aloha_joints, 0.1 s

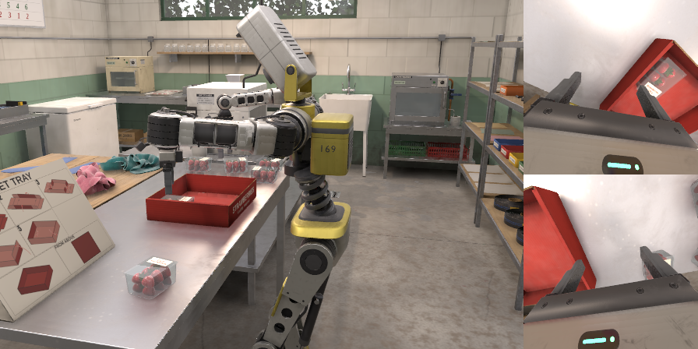R joints 116 72 -119 99 97 -85 24, 422 -399 151, 0 1 -100, 0 -100 -1, 100. L joints 99 35 -98 104 -84 85 -89, 428 117 154, 0 -1 -100, 38 -93 1, 100. Torso joints 442. Base. Camera -241 1460 586, 25 -93 -26, -96 -26 0
[1.724, 0.615, -1.704, 1.819, -1.463, 1.490, -1.560, 0.91, 2.021, 1.257, -2.076, 1.719, 1.700, -1.478, 0.426, 0.91, 0.442, 0.000, 0.000, 0.000]

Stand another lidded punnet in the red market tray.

[1.735, 0.820, -1.716, 1.950, -1.473, 1.511, -1.476, 0.91, 2.022, 1.257, -2.076, 1.720, 1.698, -1.478, 0.427, 0.91, 0.442, 0.000, 0.000, 0.000]
